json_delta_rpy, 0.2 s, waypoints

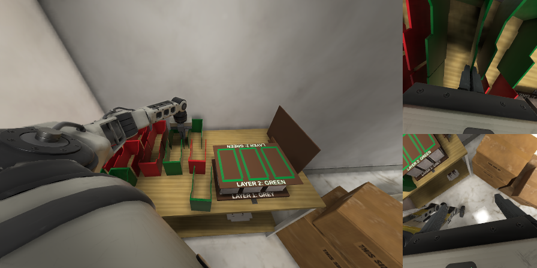R 267 -362 405, 36 14 -92, 36 -93 0, 110. L 478 478 98, 0 0 -100, 66 -75 0, 3. Base. Head 38 43. Camera 106 51 637, 58 45 -68, 62 -79 0

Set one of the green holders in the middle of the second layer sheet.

{"right": {"position": {"x": -0.4, "y": -0.2, "z": 0.1}}, "left": {"position": {"x": 0.7, "y": 0.6, "z": 43.0}, "rotation": {"roll": 0.2, "pitch": -0.2, "yaw": 0.0}, "grip": 0.00}}
